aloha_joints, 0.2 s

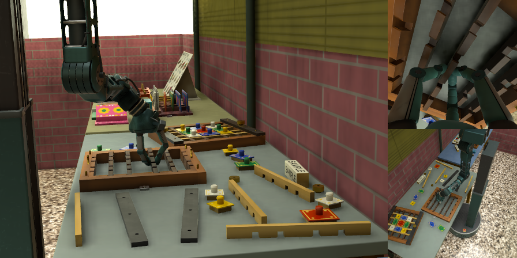R joints -70 -9 93 -44 -73 -98, 248 222 33, 7 1 -100, -100 4 -7, 7, tips 0 -21 152, 6 3 150, -6 4 149. Torso joints 829. Base. Camera 114 -1408 438, 16 97 -19, 99 -17 -3
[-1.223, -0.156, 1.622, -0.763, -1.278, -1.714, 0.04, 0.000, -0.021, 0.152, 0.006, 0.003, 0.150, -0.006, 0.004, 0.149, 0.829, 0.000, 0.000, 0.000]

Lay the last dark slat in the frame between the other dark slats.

[-1.224, -0.153, 1.604, -0.766, -1.267, -1.703, 0.00, 0.000, -0.004, 0.145, -0.007, -0.005, 0.141, 0.005, -0.005, 0.141, 0.829, 0.000, 0.000, 0.000]
